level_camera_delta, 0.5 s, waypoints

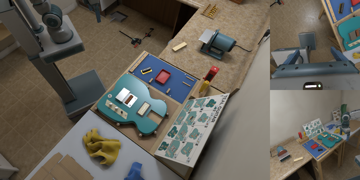R -222 610 841, 0 100 0, 49 0 -87, 110. Base. Camera 988, 1 87 49, 100 -1 0

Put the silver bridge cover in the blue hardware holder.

R501500499500500500500 B544496402
